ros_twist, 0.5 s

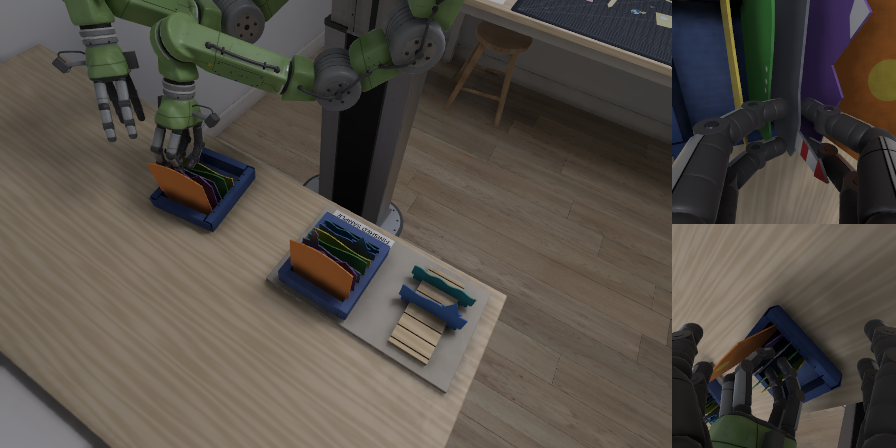R 487 -258 979, 31 35 -88, -56 -68 -47, 126, tips 19 -74 147, 18 74 147, -18 74 147, -18 -74 147. L 464 -158 904, 38 8 -92, 92 10 39, 8, tips 18 20 147, 18 -5 144, -18 -4 144, -18 20 147. Base. Camera 811 417 1574, -50 -26 -82, -54 84 6

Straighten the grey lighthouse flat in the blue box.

right_twist: {linear: {x: 0.000, y: 0.000, z: 0.000}, angular: {x: 0.00, y: 0.00, z: 0.00}}
right_gripper: {position: 0.126}
right_thumb: {thumb_x: 0.000, thumb_y: 0.000, thumb_z: 0.000}
right_index: {index_x: 0.000, index_y: 0.000, index_z: 0.000}
right_middle: {middle_x: 0.000, middle_y: 0.000, middle_z: 0.000}
right_ring: {ring_x: 0.000, ring_y: 0.000, ring_z: 0.000}
left_twist: {linear: {x: 0.000, y: 0.000, z: 0.000}, angular: {x: 0.00, y: 0.00, z: 0.00}}
left_gripper: {position: 0.000}
left_thumb: {thumb_x: 0.000, thumb_y: -0.008, thumb_z: 0.000}
left_index: {index_x: 0.000, index_y: 0.016, index_z: -0.008}
left_middle: {middle_x: 0.000, middle_y: 0.018, middle_z: -0.009}
left_ring: {ring_x: 0.000, ring_y: -0.007, ring_z: -0.001}
cmd_vel: {linear: {x: 0.000, y: 0.000}, angular: {z: 0.000}}
